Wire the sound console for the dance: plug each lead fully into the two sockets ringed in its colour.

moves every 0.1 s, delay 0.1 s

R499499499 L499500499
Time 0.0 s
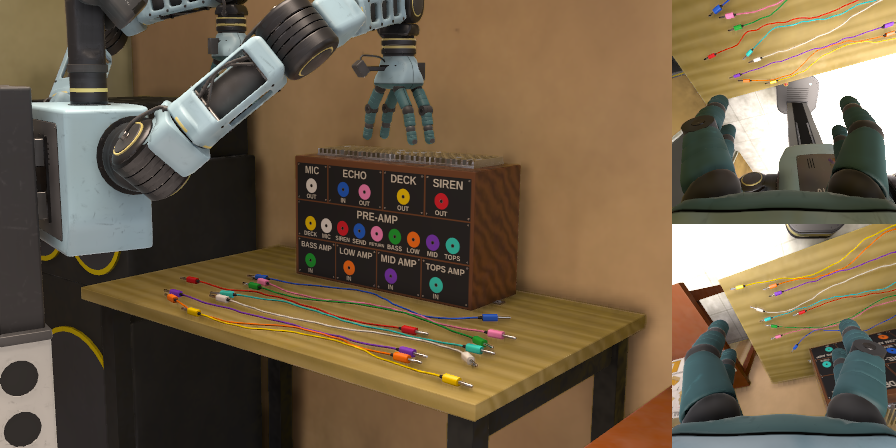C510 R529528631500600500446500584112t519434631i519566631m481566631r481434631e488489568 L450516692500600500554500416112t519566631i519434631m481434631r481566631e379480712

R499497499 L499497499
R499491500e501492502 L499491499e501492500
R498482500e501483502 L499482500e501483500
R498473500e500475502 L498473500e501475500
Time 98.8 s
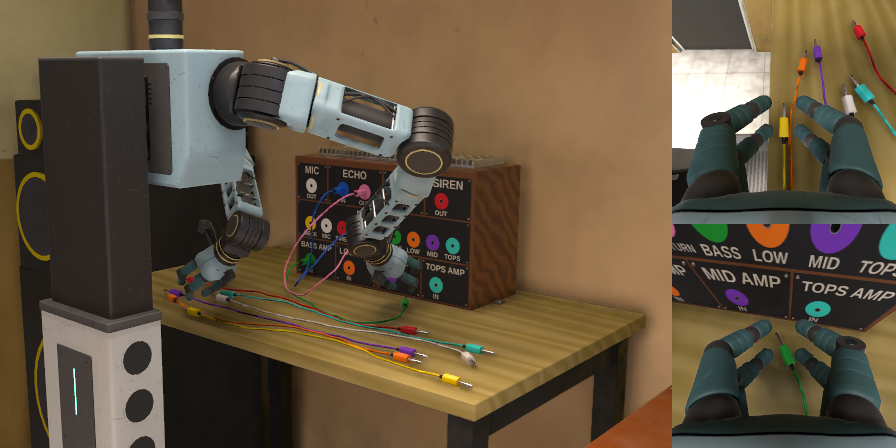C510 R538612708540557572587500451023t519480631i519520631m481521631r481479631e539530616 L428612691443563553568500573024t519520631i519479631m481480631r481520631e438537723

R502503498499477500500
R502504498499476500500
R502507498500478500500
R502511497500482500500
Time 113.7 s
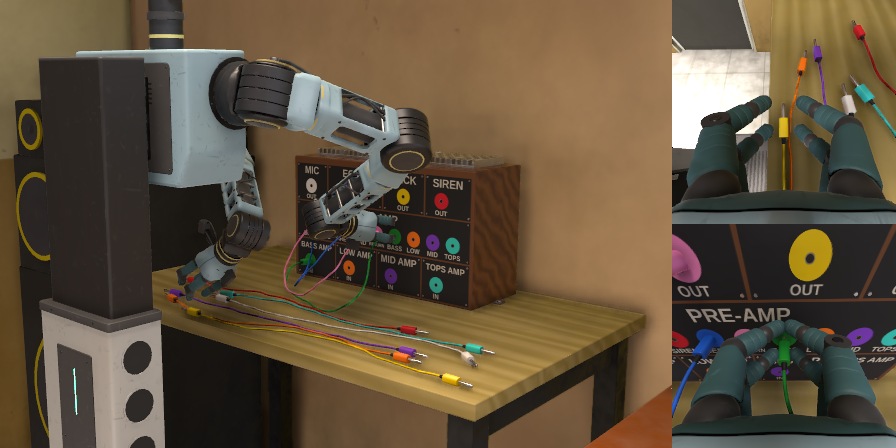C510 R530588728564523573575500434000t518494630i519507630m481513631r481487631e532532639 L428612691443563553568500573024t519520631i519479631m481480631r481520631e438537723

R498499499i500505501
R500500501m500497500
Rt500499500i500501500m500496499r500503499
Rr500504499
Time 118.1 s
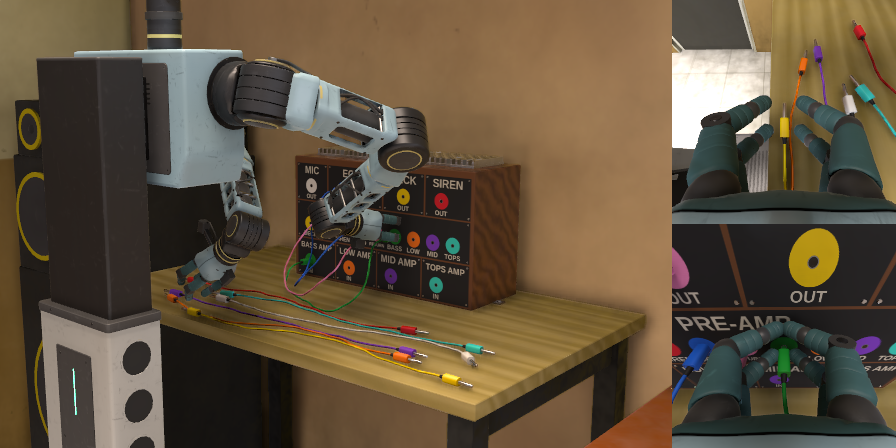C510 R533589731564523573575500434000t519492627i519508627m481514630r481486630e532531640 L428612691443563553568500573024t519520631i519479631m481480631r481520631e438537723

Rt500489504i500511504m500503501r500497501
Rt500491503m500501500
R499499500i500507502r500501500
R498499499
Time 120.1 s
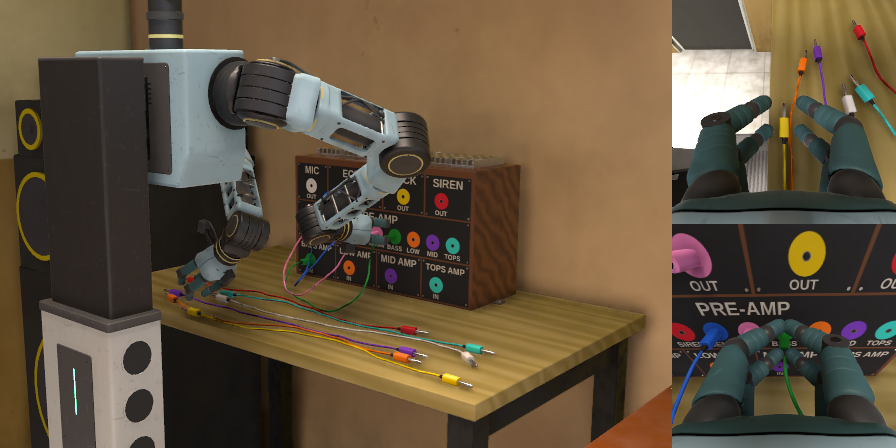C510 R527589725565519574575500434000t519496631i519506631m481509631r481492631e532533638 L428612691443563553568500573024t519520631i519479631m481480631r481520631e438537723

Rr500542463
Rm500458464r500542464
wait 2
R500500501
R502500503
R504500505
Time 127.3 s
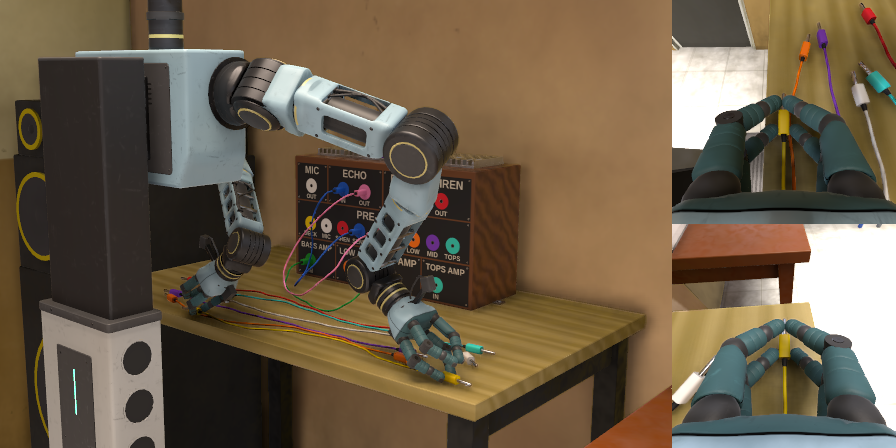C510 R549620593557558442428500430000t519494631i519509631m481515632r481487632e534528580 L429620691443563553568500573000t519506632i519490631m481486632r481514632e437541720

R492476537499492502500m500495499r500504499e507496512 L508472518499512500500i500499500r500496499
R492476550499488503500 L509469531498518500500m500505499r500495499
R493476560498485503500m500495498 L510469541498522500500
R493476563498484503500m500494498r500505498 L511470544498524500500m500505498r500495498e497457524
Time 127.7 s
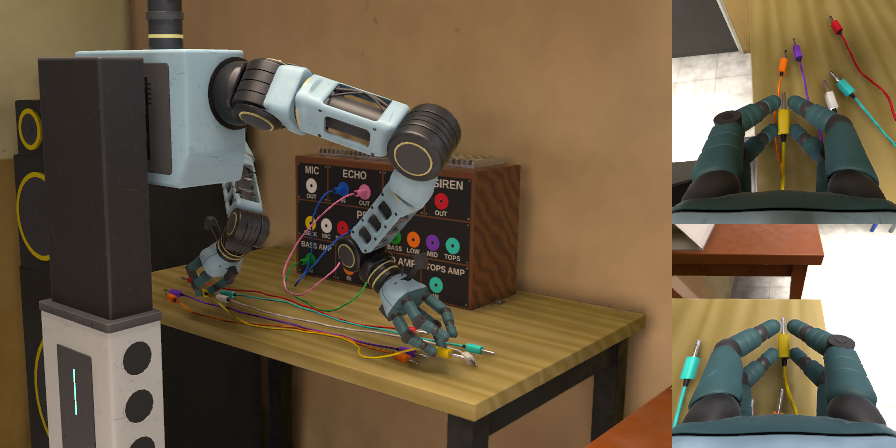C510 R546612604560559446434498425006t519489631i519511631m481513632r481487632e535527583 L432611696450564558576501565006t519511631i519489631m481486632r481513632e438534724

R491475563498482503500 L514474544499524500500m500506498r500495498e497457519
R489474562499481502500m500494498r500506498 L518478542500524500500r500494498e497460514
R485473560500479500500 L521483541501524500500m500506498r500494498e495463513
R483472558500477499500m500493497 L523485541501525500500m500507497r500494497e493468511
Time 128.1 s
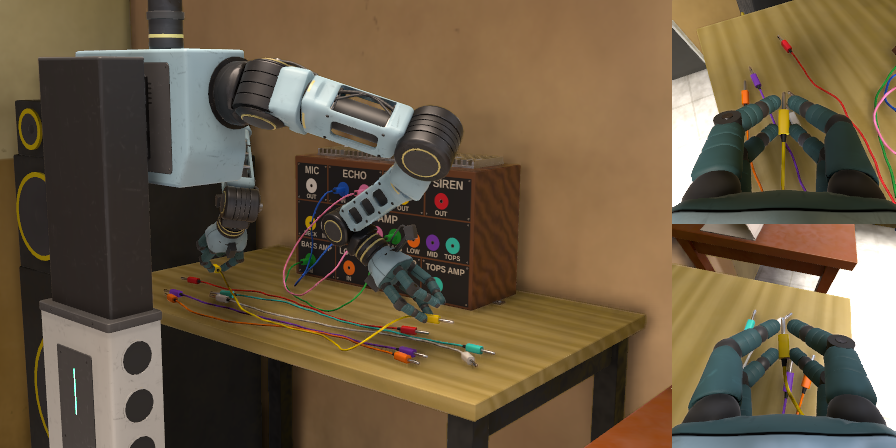C510 R544603628569560460454494412006t519489631i519511631m481513632r481487632e538529594 L438601713470566569593502538006t519511631i519489631m481487632r481513632e437520732

R480472557501476499500r500507497 L524486541502525500500r500493497e491466512
R479471556501476498500e505493539 L525487541502525500500
R479471556501475498500m500493497r500508497e504488542 L525487541502525499500m500507497
R479470556501475498500m500492497e503485541 L524487540501525499500m500508497
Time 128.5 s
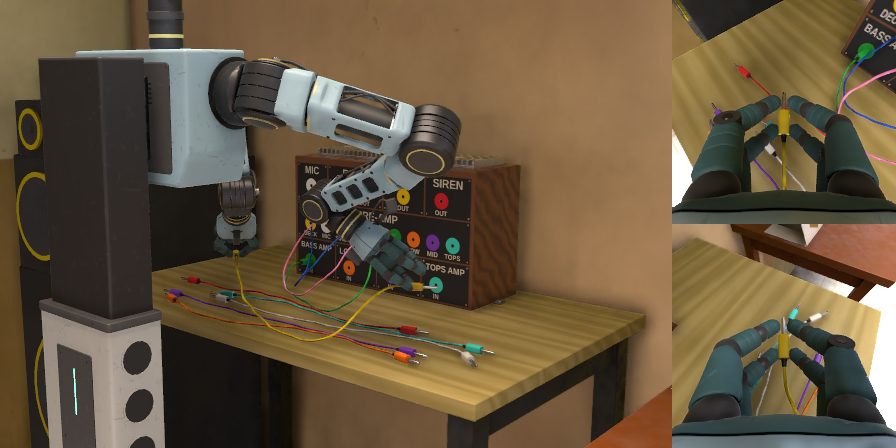C510 R537594648578560481480495402006t519489631i519511631m481513631r481487631e540529606 L447597727492565576600502510006t519511631i519489631m481487631r481513632e434508736

R480471556501475499500e501485537 L524486540501525499500r500492497e476473517
R479470556502475499500r500508497 L524486540501525499500e466480524
R479471556502475499500m500491497r500509497 L524487540501525499500e458488528
R479470556502475499500 L524487541501525499500m500509497r500491497e452491528
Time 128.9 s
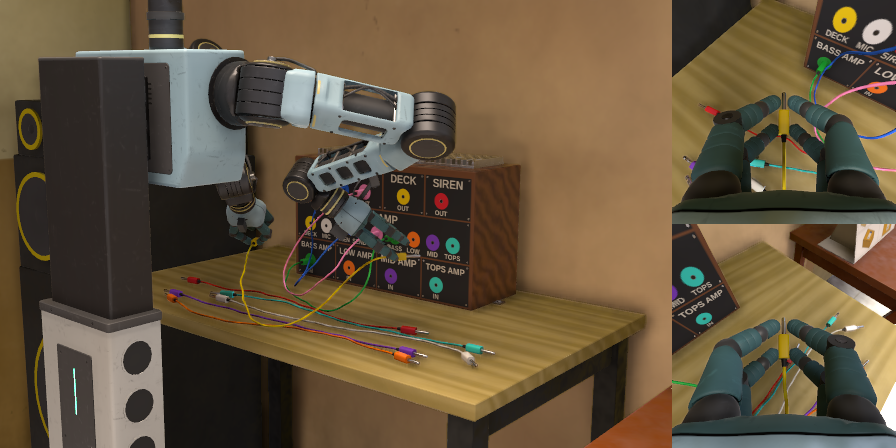C510 R531584668581559505509497400006t519489631i519511631m481513631r481487631e541524619 L457592741514564575598501480006t519511631i519489631m481487631r481513631e427498741

R480471556502475499500 L525489540501525499500e450495526
R480471555502475499500r500510497 L526491539501525498500e449500523
R480471555503475500500m500490496 L527494537501525499500r500490496e451505520
R481471555503475500500 L528496535500524499500m500510497e455509516
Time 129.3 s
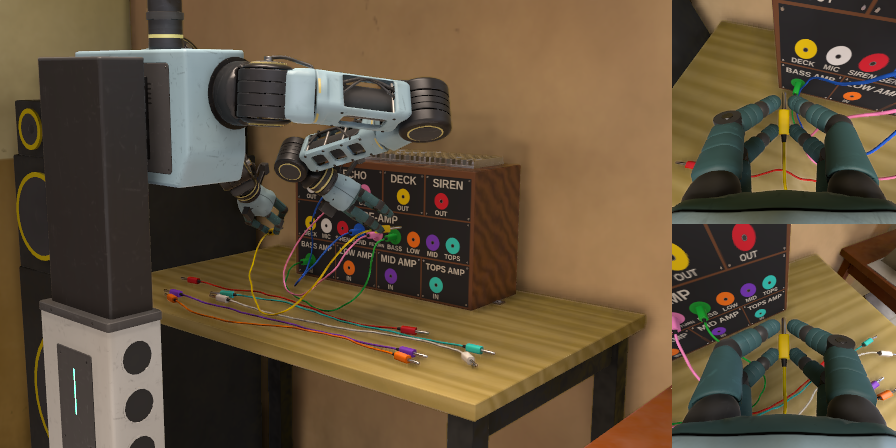C510 R524574688576558529537498407006t519489631i519511631m481513632r481487632e539518628 L466589755536563568588501453006t519511631i519489631m481487631r481513632e411496749

R488474553502476500500r500510496 L524498530500519499500e464512512
R498479550502477500500r500511496 L519499523500514499500m500510496r500490496e474513508
R512487545501478501500m500489496 L512500515500508499500m500511496r500489496e483513505
R524492539501480501500 L507500507e490511503
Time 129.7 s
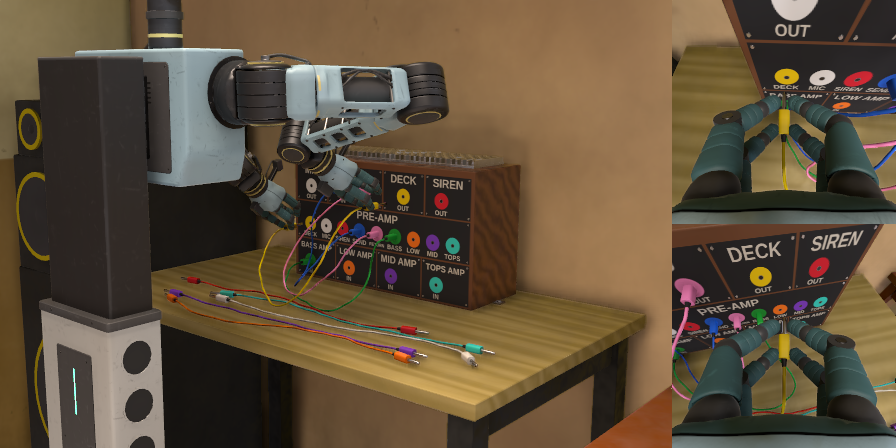C510 R520566707565557550561499421006t519489631i519511631m481513632r481487632e539511632 L474588765550563559576501435006t519511631i519489631m481487632r481513631e398499754

R527497530500484501500r500511495e505487483 L503500502e493507502
R523498522500489501500e502486490 Lm500511495
R515499513m500488495r500512495e500488497 Lr500488495
R508499507501497500500e499493500 L499499500
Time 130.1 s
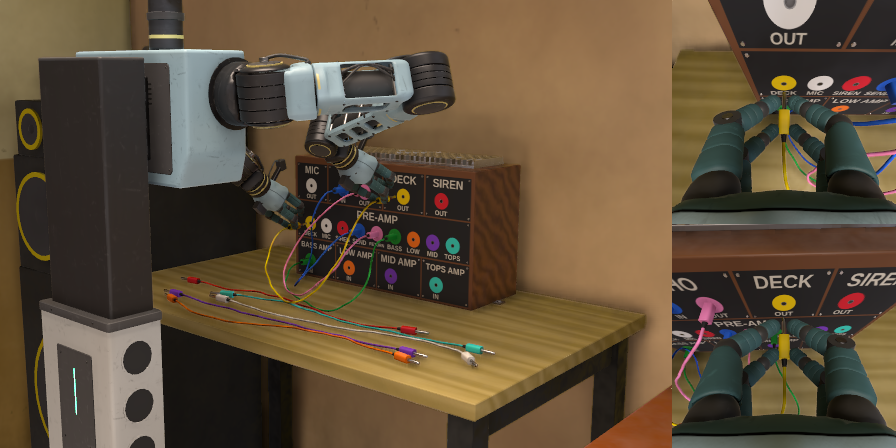C510 R527565717555558560574500433006t519489631i519511631m481513632r481488631e540506628 L476589766551563558575500434006t519511631i519489631m481488632r481513632e395502754

R503500502r500512495e499497501 Lm500512495
hold
Rm500487495 Lr500487495
hold
Rr500513494
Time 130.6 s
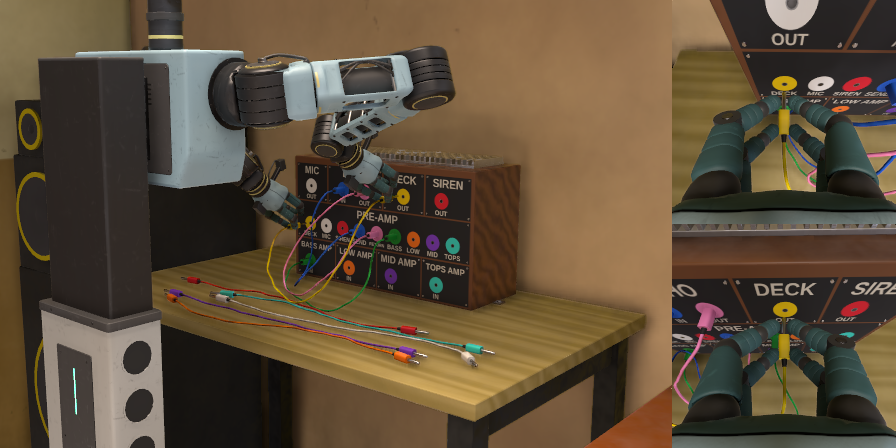C510 R529565719554557562575500434006t519489631i519511631m481513632r481488631e540504627 L476588766551563558575500434006t519511631i519489631m481488631r481513631e395502754

Rm500486494
Lm500513495
Lm500513494r500486494
R500500498
Rr500514494
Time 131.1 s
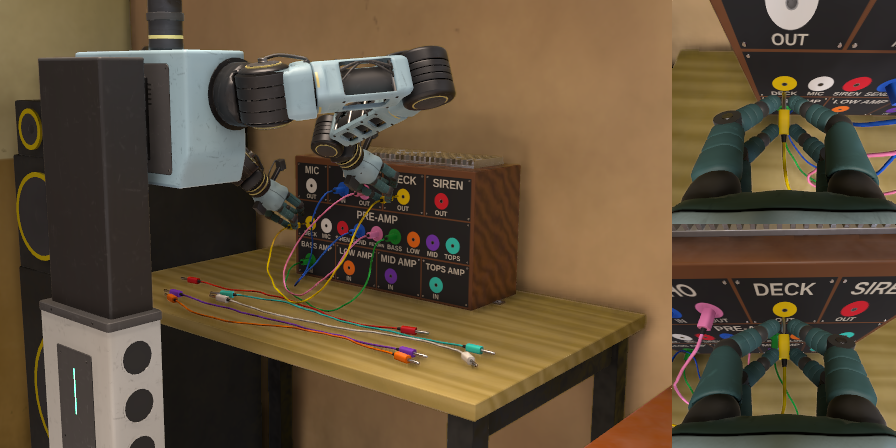C510 R529565719554557561575500434006t519489631i519511631m481513631r481488631e540504627 L476588766551563558575500434006t519511631i519489631m481488631r481513631e395502755

Rm500485494
Lm500514494r500485494
hold
Rm500485493
Rr500515494
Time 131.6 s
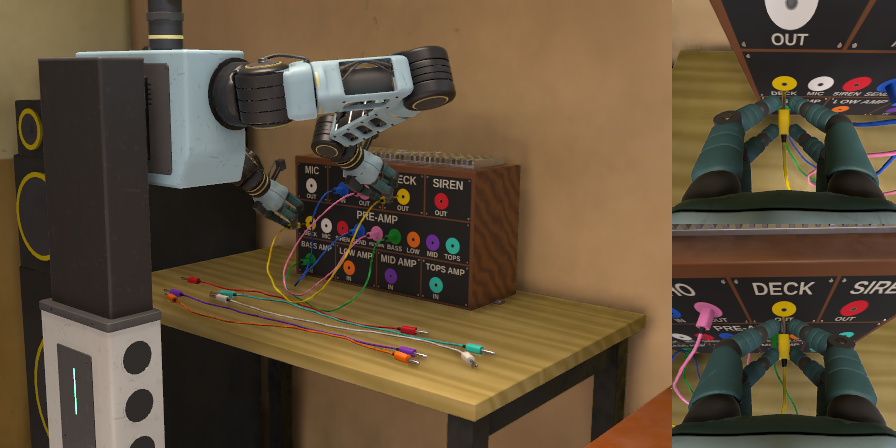C510 R529565719554557562575500434006t519489631i519511631m481512631r481488631e540504627 L476588766551563558575500434006t519511631i519489631m481488631r481512631e395502754

R500500499 L500500500
R502500501500501500500m500484493 L501500502r500484493
R504501504 L504501504500501500500m500515494
R506502507499501501500r500516493 L506501507
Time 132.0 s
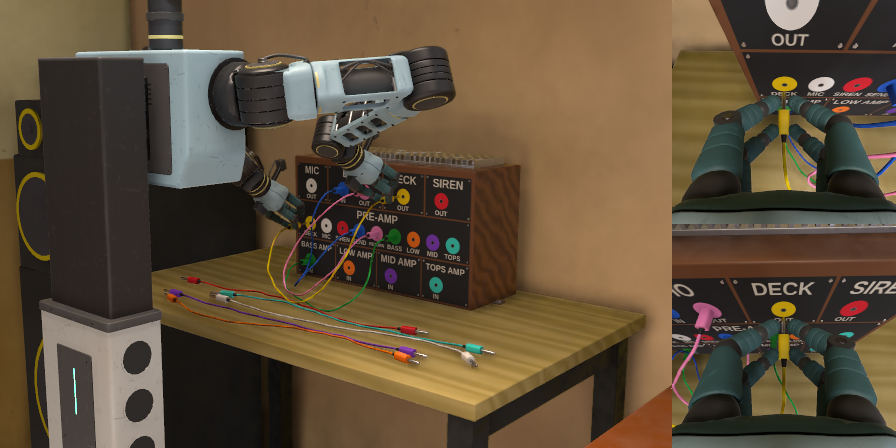C510 R529565719554557561575500433006t519489631i519511631m481512631r481487631e540504627 L476589766551563558575500434006t519511631i519489631m481488631r481512631e395502754

R507501508 L507501508
R508500508500501500500 L507499508501500499500
R508498509502500498500m500484493 L508498508504500497500r500483493
R508497509506500495500r500517493 L508497508508500493500e498518502
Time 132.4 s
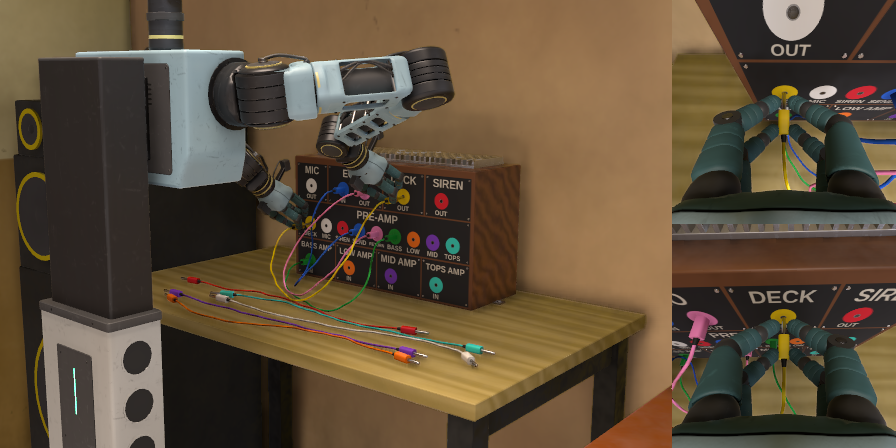C510 R532566722555558560574500433006t519489631i519511631m481512631r481487631e539504629 L479589769552562558575500433006t519511631i519489631m481488631r481512631e396502754

R507498508507500493500 L507498507511500491500m500516494e495526503
R506498507508500493500m500483493 L505498506511500490500m500516493e494527503
R505499506506500495500e499506504 L503499505508500492500m500517493e496521501
Re499505503 L503500503505500495500
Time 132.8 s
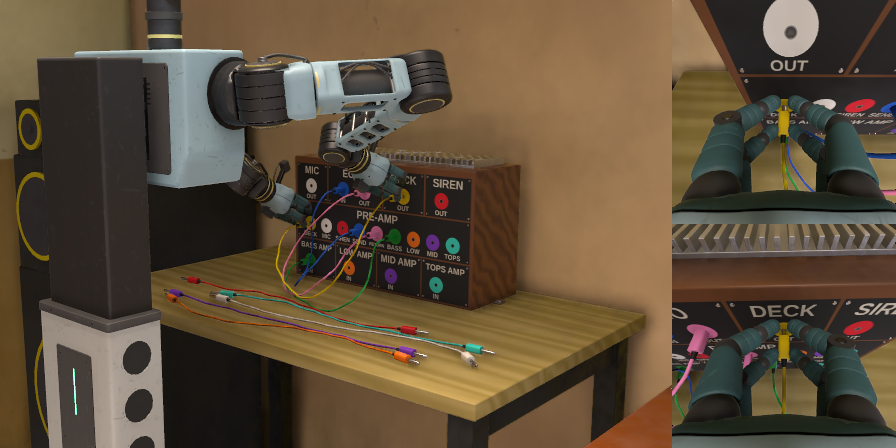C510 R534565725558549564574500433006t519489631i519511631m481512631r481488631e539506630 L481588772557551564575500433006t519511631i519489631m481487632r481512631e395509755

Rr500518492
hold
Lm500517492r500483492
Lm500518492
Rt500504501i500495500m500489496r500511496 Lt500494500i500505500m500511496r500489496
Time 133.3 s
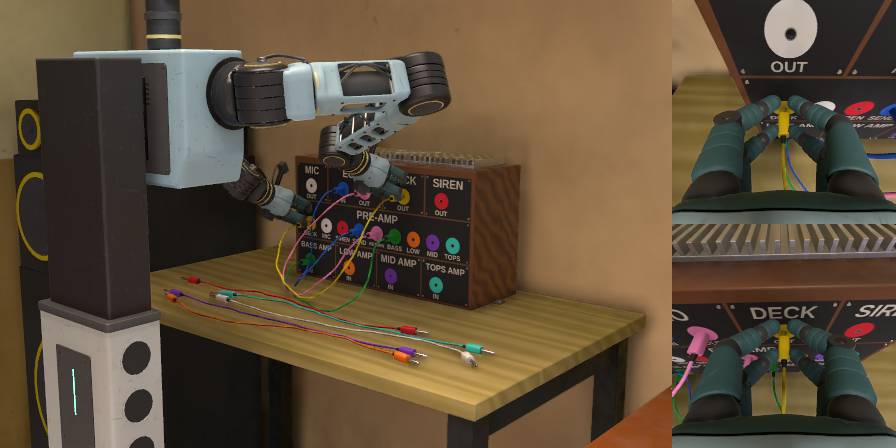C510 R534565725559548565574500433006t519489631i519511631m481512631r481488631e539507631 L481588772558547566575500434006t519511631i519489631m481487631r481512631e395512755

R502500501m500497499r500504499 L501500502i500506500m500504499r500497499
R501500500t500495500i500506500m500503499r500497499 L501500501t500503500i500495500m500498500r500502500
R500500499501499499500t500491500i500510500m500505499r500495499 L500501499501500499500t500511499i500490499m500495499r500505499
R498500497m500505499r500495499 L499501497m500495499r500505499
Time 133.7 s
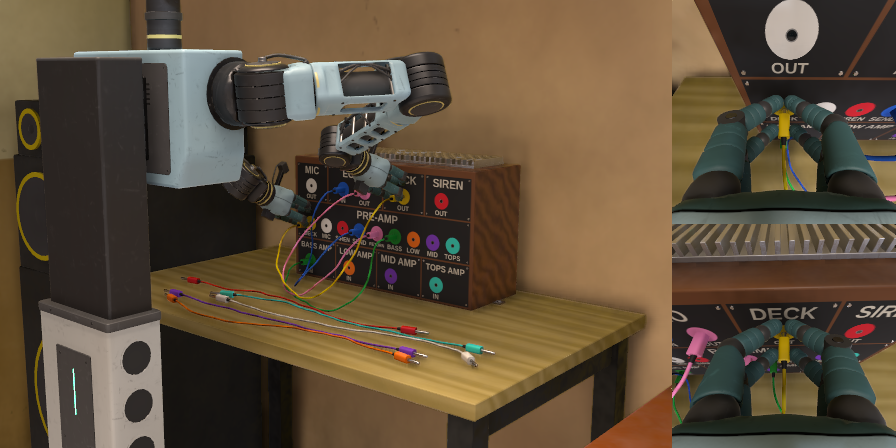C510 R535565725559547565574500433006t519488631i519511631m481514631r481486631e539507630 L481588772559547566575500434004t519510632i519490632m481486632r481514632e395512755

R496499495503499497500i500505500m500504500 L497500495503500498500t500506500i500494500m500496499
R496499494504499496500m500502501 L496499494504500496500m500498500r500502500e496511500
R496500495505500495500 L496500494506500495500i500499500e494516500
R496501496506500495500r500500501 L496501496506500494500e495519499
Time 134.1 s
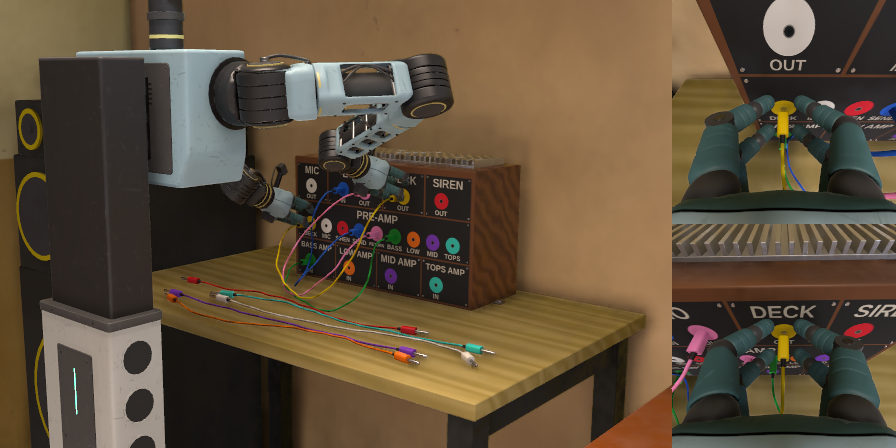C510 R534565724560543568575500434019t519482632i519518631m481518631r481482631e539508630 L481588771560543567575500434020t519518631i519482631m481482631r481518631e395513755

R494502494506500494500m500499500 L494502495507500494500e496516499
R493501492507500494500t500506500i500495500m500495500r500504501 L493501493506500494500t500495500i500505500m500504500r500496500e497513499
R493500491506500495500m500494500r500505500 L493500492505500495500t500494500e497511499
R494500493t500506500i500494500m500494500r500506500 L495500493504500497500m500504500r500496500e496511499
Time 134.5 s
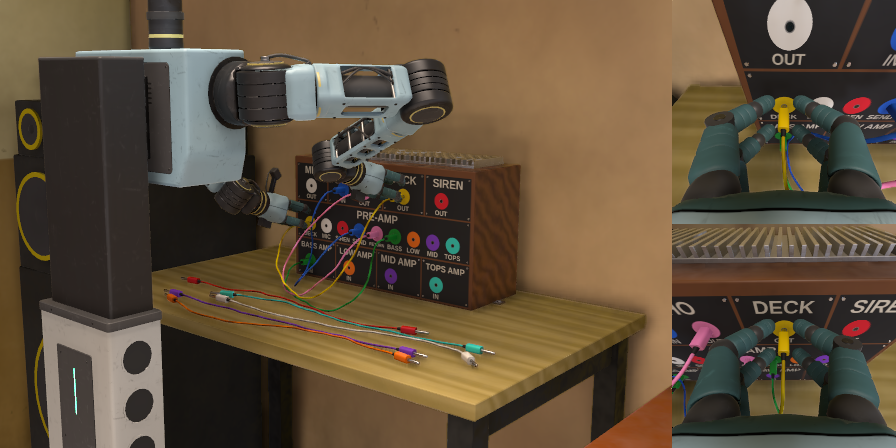C510 R533565723562535570575500434015t519485632i519516631m481516631r481483632e539510630 L479589770562534570575500434016t519516631i519484631m481483631r481517631e393519755

R496499496502500498500t500506500i500494500m500494500r500506500 L497500495t500494499i500505500m500504500r500496500e495510499
Rt500506500i500494500m500494500r500506500 L498500498t500494500i500505500m500504500r500496500e495508499
Rt500506500i500494500m500494500r500506500 Lt500495500i500505500m500504500r500496500e496506499
Ri500494500m500494500r500506500 Lt500495500i500505500m500504500r500496500
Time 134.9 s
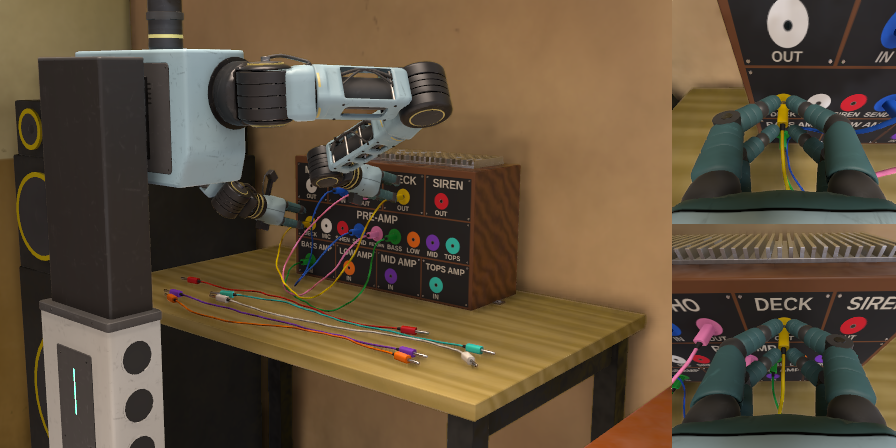C510 R531565721563531571575500434000t519492632i519509631m481509631r481490632e539511630 L478589768563531571575500434003t519508631i519490631m481488631r481512631e391522754

Rt500506499i500494499m500499499r500501499 L500499499500500499500i500505500m500504500r500496500
Rt500506499i500493499 Lm500505500r500496500
Rt500504498i500495497m500493497r500507497 Lt500494500i500506500m500499500r500501500
Rt500513493i500480489m500479490r500521490 Li500507500m500499500r500501500
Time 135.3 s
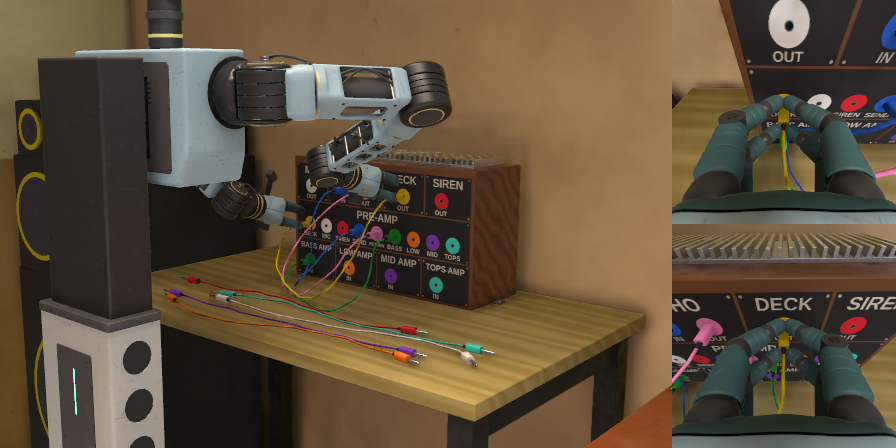C510 R531565721563531571575500434000t519495632i519508633m481509632r481490632e539511630 L478589768563531571575500434000t519506632i519493632m481490632r481509631e390523754

Rt500523485i500466476m500465478r500535478 Li500507499
Rt500530477i500457462m500456463r500544463 Lt500491495i500514493m500513495r500487495
Rr500544463 Lt500481488i500529481m500528485r500473485
Lt500471479i500542465m500541470r500460471
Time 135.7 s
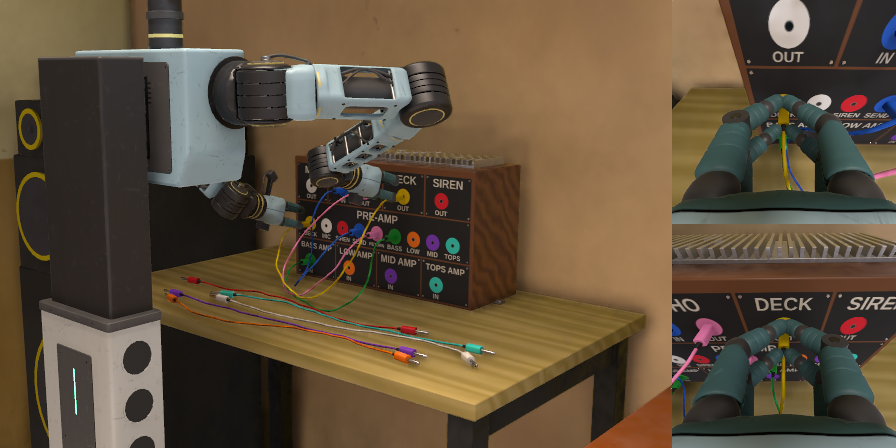C510 R531565721563531571575500434000t519497630i519506632m481507631r481492631e539511630 L478589768563531571575500434000t519504632i519493633m481491631r481508631e390523754

Rt499528479 Lt500469476i500545459m500544464r500457465
Lm500543464
hold
hold
Lt500471478
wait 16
R501499500 L501499501
R502499502 L502499502
R505499504 L504499505
R507500507 L506499508
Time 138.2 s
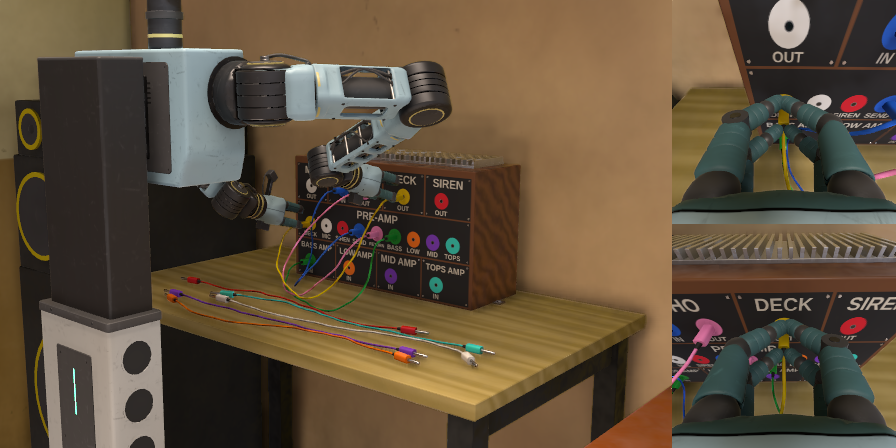C510 R532565721563531571575500434000t518498630i519506632m481507631r481492631e539511630 L478589769563531571575500434000t519502631i519494633m481492631r481508631e390523754

R510500509 L508499510
R512500511 L510500513
R513501512 L512500514
R513501513 L512500515
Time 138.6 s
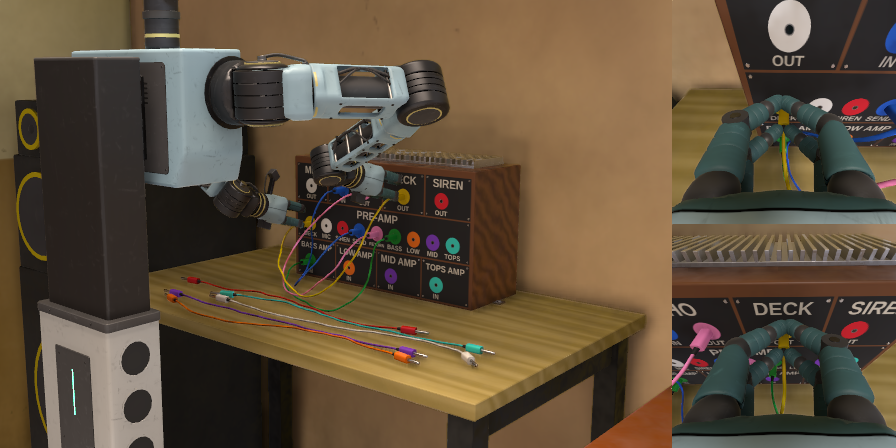C510 R533565723563532571575500434000t518498630i519506632m481507631r481492631e539511631 L480588770563531571575500434000t519502631i519494633m481492631r481508631e391523754

R512500512 L511500514
R514500514 L512500516
R514501514 L512500516
R514501514 L512500516
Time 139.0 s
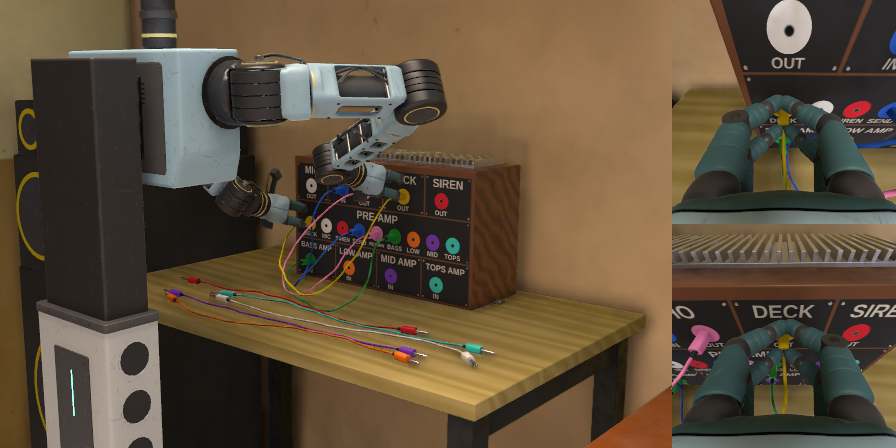C510 R534565724562533571575500434000t518498630i519506632m481507631r481492631e539511631 L480589771563532571575500433000t519502631i519494633m481492631r481508631e392523754

L512500516
hold
hold
hold
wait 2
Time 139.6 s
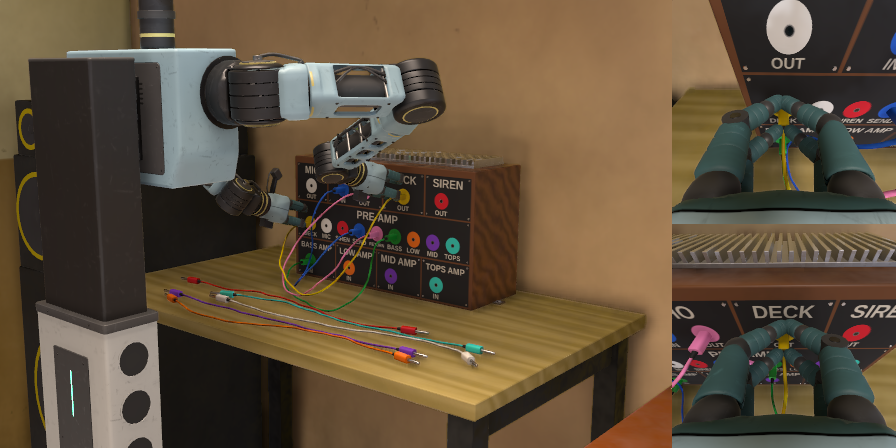C510 R534565724562533571575500434000t518498630i519506632m481507631r481492631e539511632 L480588771563533570575500433000t519502631i519494633m481492631r481508631e392522754

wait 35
R511502511t500523483i500462468m500462469r500539469 L509500513t500475482i500540466m500538470r500462471
R508501507t500507493i500481486m500481487r500520487 L506500510t500492493i500520485m500520488r500481488
R505501503t500488500i500505498m500505498r500496498 L502500505t500511500i500495497m500496499r500505499
R501501499t500484501i500514500m500512500r500488500 L499500501t500517500i500486499m500488500r500512500
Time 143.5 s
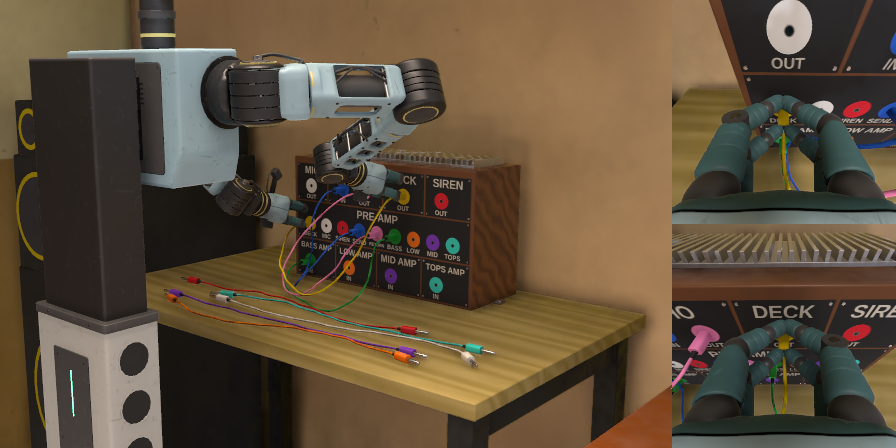C510 R534565724562533571575500434000t519497630i519506631m481507631r481492631e539511631 L480588771563533570575500433000t519503631i519494633m481492631r481508631e392522754

R499500497m500514502r500487502 L497500499m500486501r500513501
R496500495m500514502r500487502 L496499496t500509501m500486502r500513502
R494497493500500501500m500506501r500493501 L494497493500500501500m500494500r500507501
R491493490498500502500m500501500r500499500 L492493490498500503500m500499500r500501500
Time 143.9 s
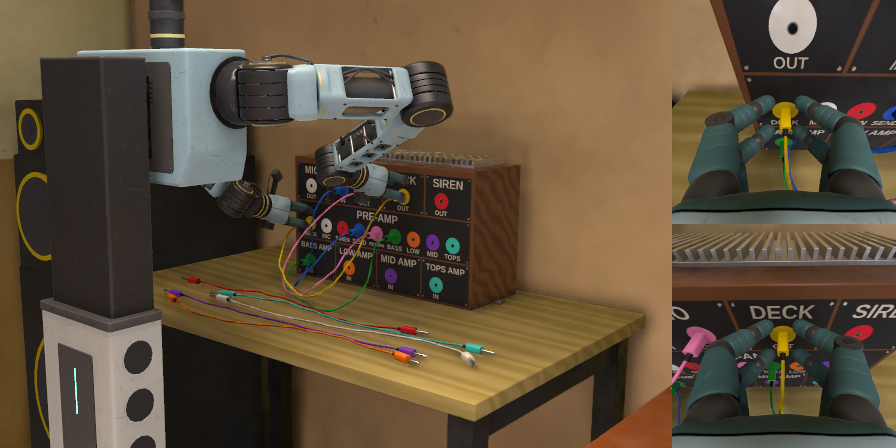C510 R535566724563532571575500434021t519481631i519518631m481520631r481480631e539511631 L481589772563532571575500434021t519519631i519482631m481480631r481520631e391523755

R488490487494502506500m500498500r500502500 L489490488494498506500m500502500r500498500
R484489483491505508500 L486488484490495508500
R477491478491510508500 L480490478490490508500
R470493473493516506500 L475493472492485506500
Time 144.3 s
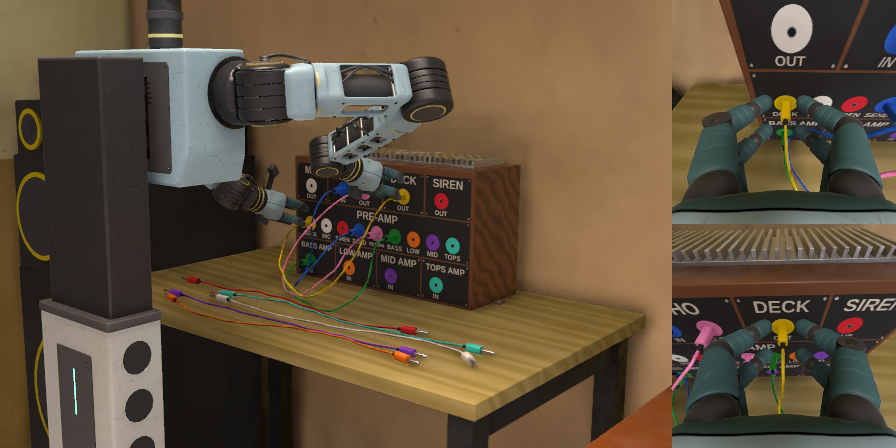C510 R531563720562539568574500432023t519480631i519520631m481521631r481479631e540509629 L477587768559539570576500435024t519520631i519480631m481479631r481521631e388520755

R466497468496520504500 L470497468495480505500
R467502465497523502500e485508537 L468500466496477504500e522513496
R476508461498525501500e484505536 L466504467497475503500
R486515458498526501500 L464508468498474502500
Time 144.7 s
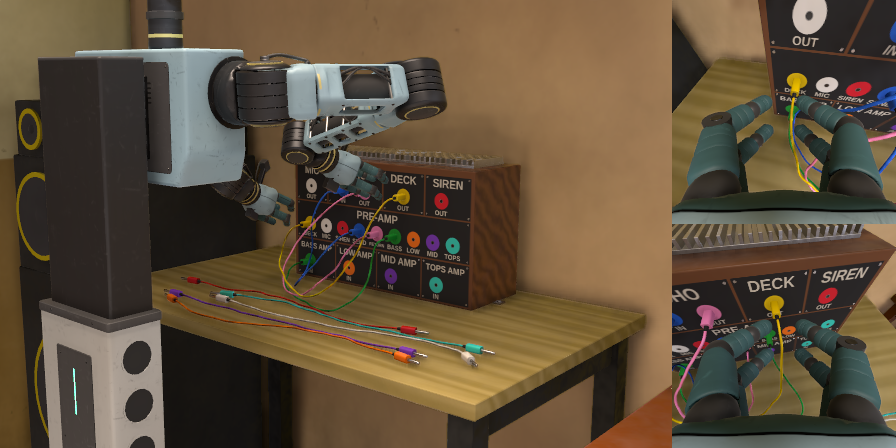C510 R521562710572547552559500419023t519480631i519520631m481520631r481480631e537509636 L467585758542548577588500452024t519520631i519480631m481480631r481520631e391521755

R496521454499526501500 L462511469499474502500
R502525452499526502500e489492519 L462514468498475502500e521526490
R506527450499526502500e488481519 L461516467498475502500e542501490
R508526450499526502500e488478518 L460515469498475502500e557480488
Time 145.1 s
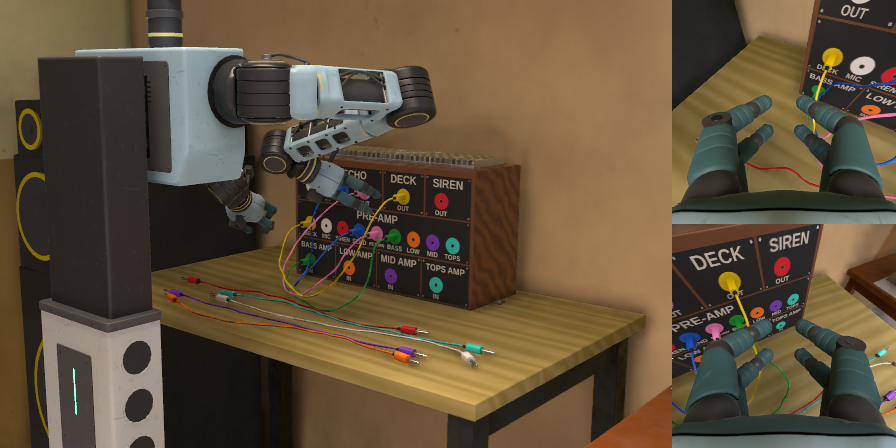C510 R518569695582549529533500406023t519480631i519520631m481520631r481480631e533512643 L455589748518552584598501479024t519520631i519480631m481480631r481520631e398528752

R508526450498526502500e491488513 L459513472499474502500e559474485
R508527450499526502500e492492510 L459512473499473502500e547483483
R507527450499526502500e494494508 L459513472499473501500e533496484
R507526450500526502500e500503500 L459514471498473501500e521506487
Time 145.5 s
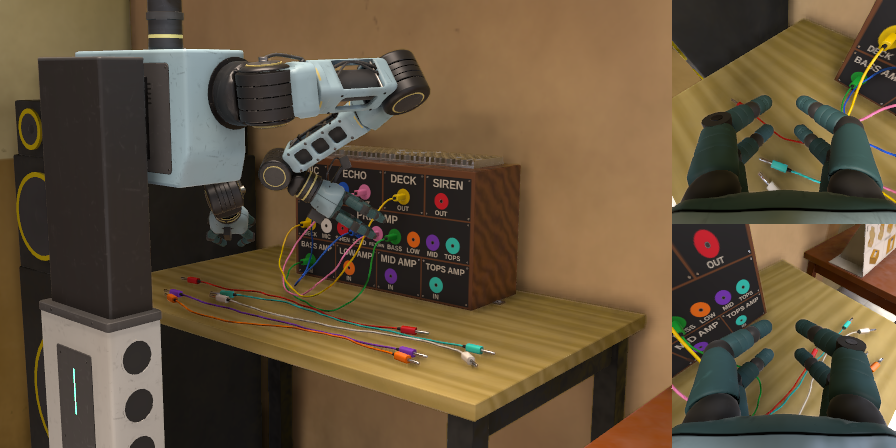C510 R521578678586551504505499400023t519480631i519520631m481520631r481480631e530506649 L441594738493554584600503507024t519520631i519480631m481480631r481520631e415523748

R506526451500526503500e507512491 L459515471498474501500e511514490
R506527450500526503500 L459517471498475500500e507515492
R507528450500526503500 L460522472498478499500e510512490
R507527450500526503500 L461527474499481497500e510512490
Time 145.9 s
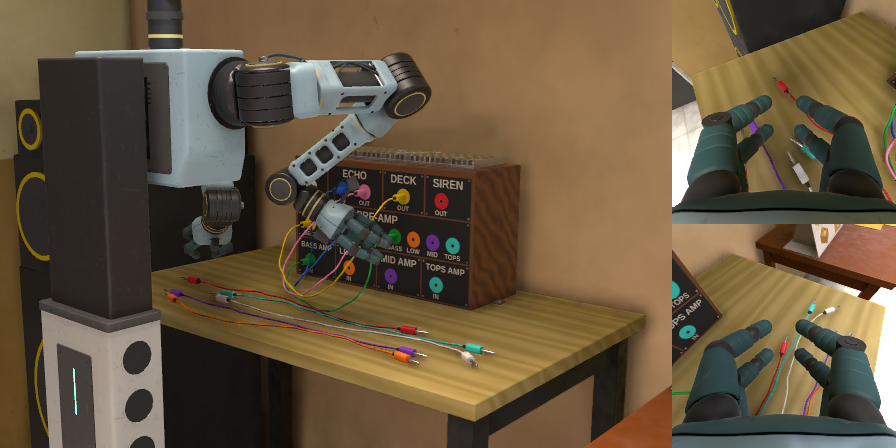C510 R523586663583553482479499402023t519480631i519520631m481520631r481480631e531509647 L428599729471555578595504532024t519520631i519480631m481480631r481520631e420526744

R507527450500525502500 L466528478500484497500e506517490
R507527451501525502500 L471527482500488497500
R507527451501524502500e513520464 L480520487500493498500
R508528452501523501500 L487512492
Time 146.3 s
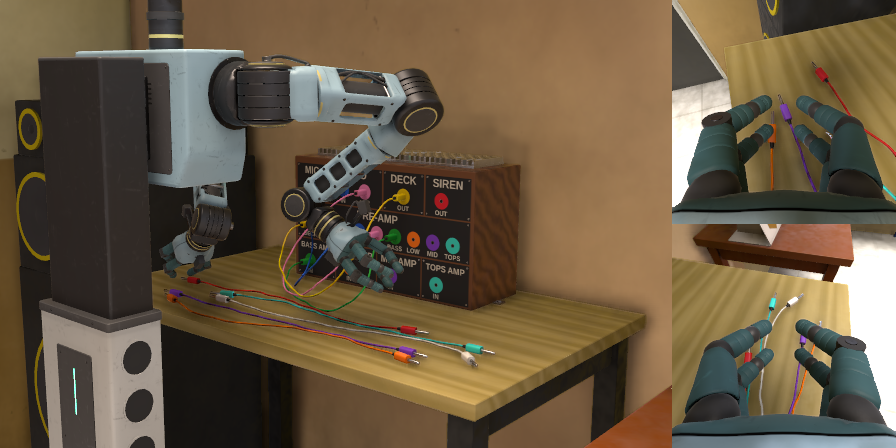C510 R526597643570556456448498415023t519480631i519520631m481520631r481480631e536515638 L415608720456557570585501552024t519520631i519480631m481480631r481520631e423532741

R509529453502521500500 L494505496
R510529456502519499500
R508524465502514499500e505513470
R506518474501509499500e503513474
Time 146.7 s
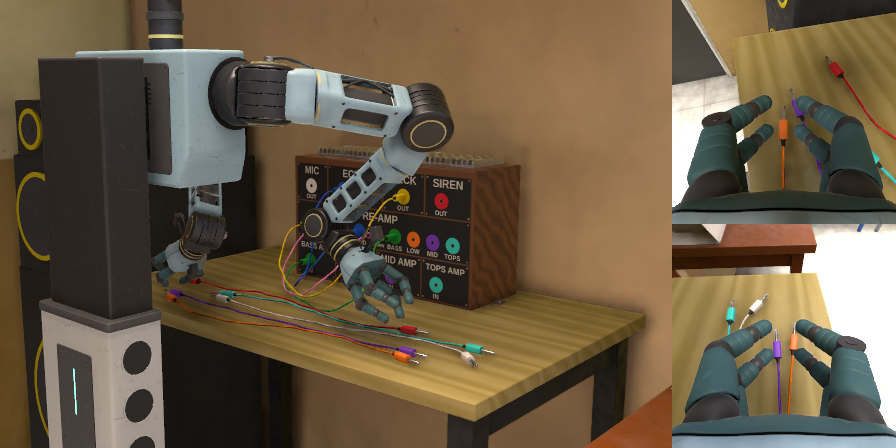C510 R529607627556557441428499431023t519480631i519520631m481520631r481480631e540521626 L412611718455557569584500555024t519520631i519480631m481480631r481520631e422534740

R503510485e501510482
R501505492
hold
hold
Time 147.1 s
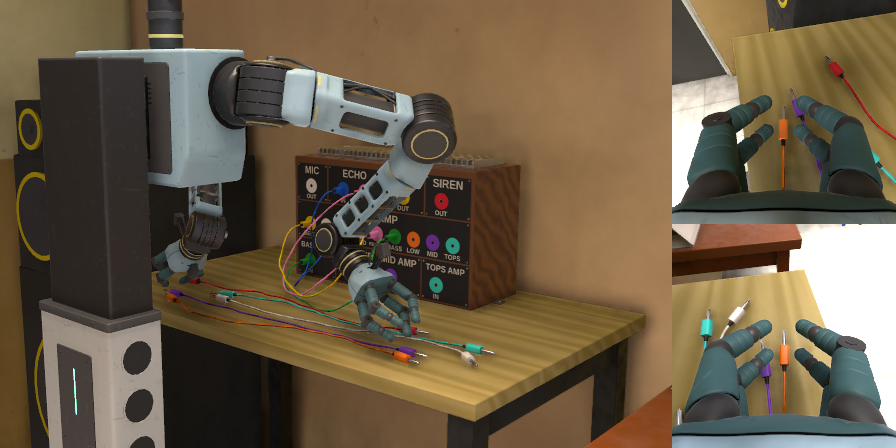C510 R531612620552557437423500437023t519480631i519520631m481520631r481480631e540525619 L412611718455557569584500555024t519520631i519480631m481480631r481520631e422534740

hold
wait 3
R498499501
hold
hold
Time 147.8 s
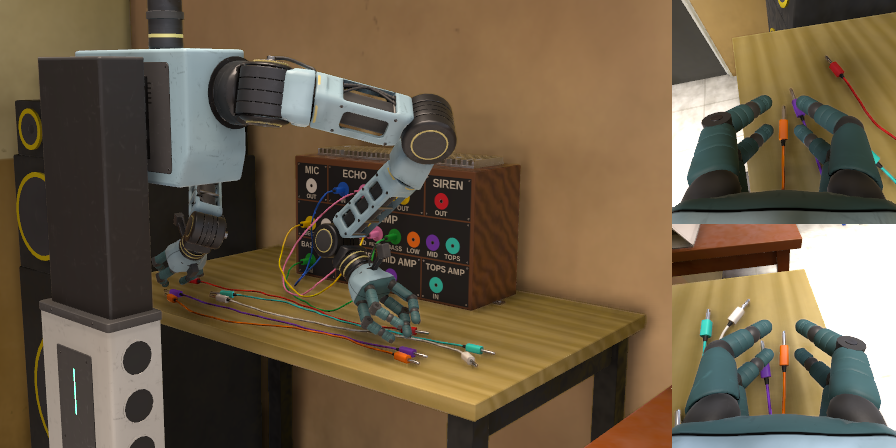C510 R531612620552557437423500437023t519480631i519520631m481520631r481480631e540525619 L412612718455557569584500555024t519520631i519480631m481480631r481520631e422534740

hold
hold
R501504496 L499505500
R503508493e500506492 L499511500
R504515491e499512488 L499518500
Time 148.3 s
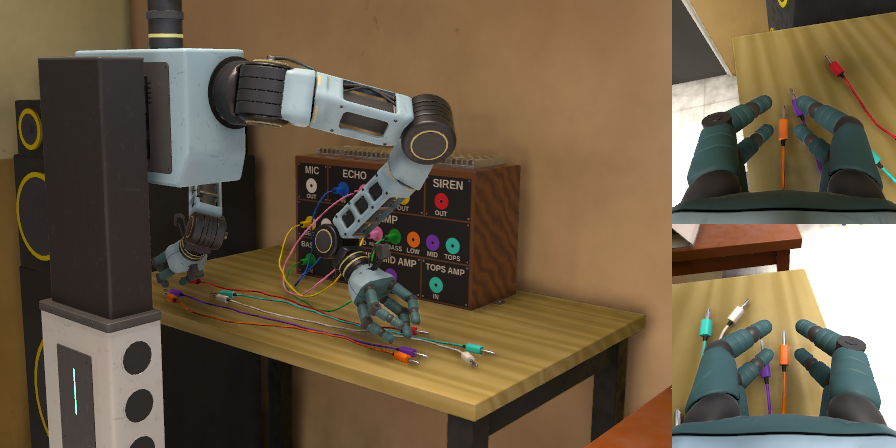C510 R531612620552557437423500437023t519480631i519520631m481520631r481480631e540525619 L412612718455557569584500555024t519520631i519480631m481480631r481520631e422534740

R503520493e497518488 L499522499500501499500
R500520497e496518492 L499520499
R497516502e495516498 L499514500
R495509507 L498508500
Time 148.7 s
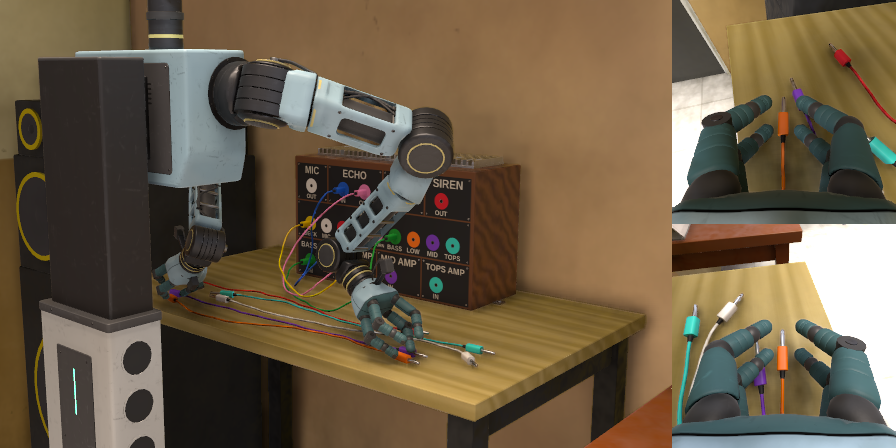C510 R532619618552557436423500437023t519480631i519520631m481520631r481480631e539530616 L412619718456557569584500554024t519520631i519480631m481480631r481520631e423538737

R494505509t500504500i500495500m500495500r500504500 Lt500495500i500505500m500505500r500496500
R495502508r500504500 L499501500500500500500
R497502506t500504500m500495500r500503501 Lt500495500i500505500r500495500
Rt500504500i500495500m500495500r500503501 L500500500t500495500i500505500m500505500r500495500
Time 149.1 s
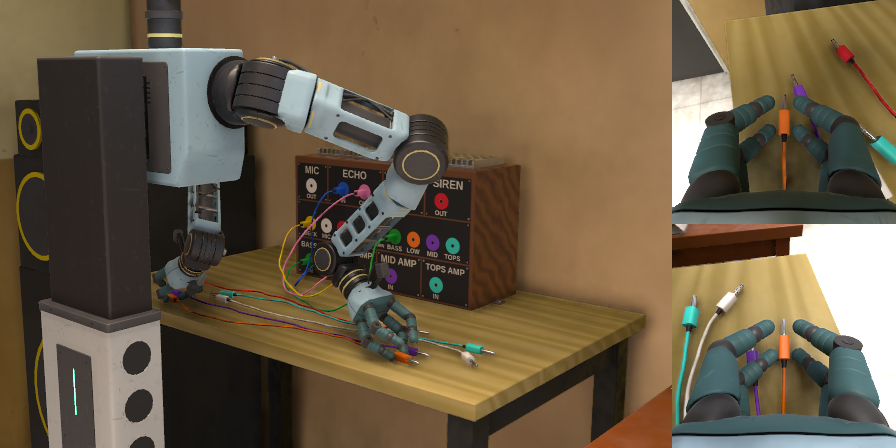C510 R531620620552557437423500437016t519483631i519516631m481516631r481486630e538533617 L411621718456557569584500554016t519516631i519484631m481484631r481517631e423539737

Rt500504500i500496500m500495500r500503501 Lt500495500i500505500m500505500r500496500
Rt500504500i500496500r500504500 Lt500495500i500505500r500496500
R499500500t500504500i500495500m500499499r500499500 Lt500495500i500505500m500499500r500501500
R499498501t500504500m500499499r500500499 L500499499t500495500i500505500m500499500r500501500
